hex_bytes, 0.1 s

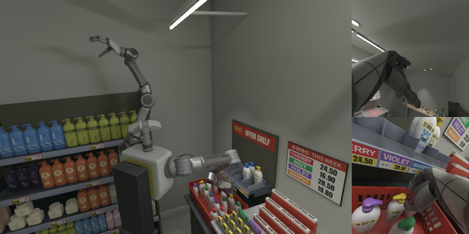R 392 1039 1331, 30 94 14, 93 -25 -26, 35, tips 14 25 134, 26 76 135, 7 77 135, -11 43 71. L -511 -187 1269, -98 17 -11, 6 77 64, 104, tips 9 10 133, 25 -112 135, 6 -113 135, -11 -113 131. Base. Camera 1855, -2 25 97, 100 7 0

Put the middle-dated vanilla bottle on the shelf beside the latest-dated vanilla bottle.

80580383C8058027F2A98800800800800800800800800800800800800800800800800800800000800800800800800800800800800800800800800800800
